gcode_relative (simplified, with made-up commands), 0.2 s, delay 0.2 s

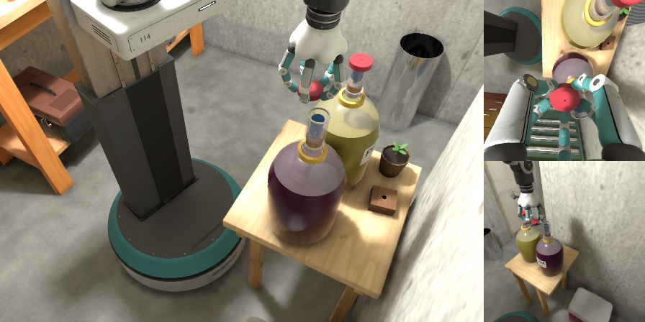R 510 109 417, 0 -2 -100, 86 -52 1, 48, tips 0 -31 146, 31 -10 146, 19 27 147, -19 26 147, -30 -10 146. Base. Camera 863 -427 964, -45 43 -78, 70 71 -1

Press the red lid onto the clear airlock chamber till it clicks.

G91 G1 X12.9 Y-7.9 Z-3.9 A0.4 B0.4 C0.0 S33.5
